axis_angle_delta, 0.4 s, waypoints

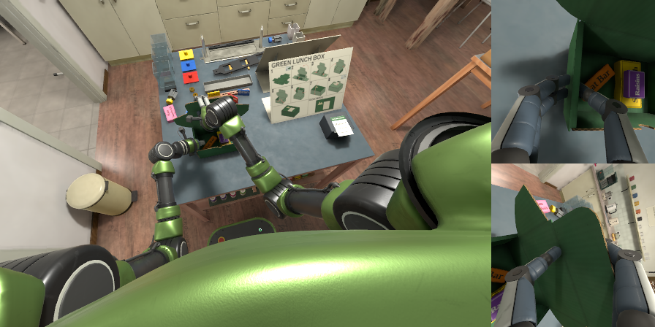R 640 39 233, 89 28 -36, 43 -23 87, 37, tips 0 -27 145, 12 27 147, -12 29 147. L 574 103 61, 53 -13 -84, -1 -99 15, 3, tips 0 9 144, 12 -11 146, -12 -12 146. Base. Camera 88 -15 821, 40 -10 -91, -26 -97 0

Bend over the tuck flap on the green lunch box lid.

right position: 4.0 0.0 -0.9; rotation: -0.05 -1.00 -0.05 20.6; gripper: 3.3; thumb: 0.0 0.0 0.0; index: 0.0 0.0 0.0; middle: 0.0 -0.9 -0.1
left position: 0.0 0.0 -0.3; rotation: -0.55 0.79 -0.27 0.4; gripper: 0.0; thumb: 0.0 -2.8 -1.8; index: 0.0 2.5 -1.3; middle: 0.0 2.5 -1.2
base: 0.0 0.0 0.0
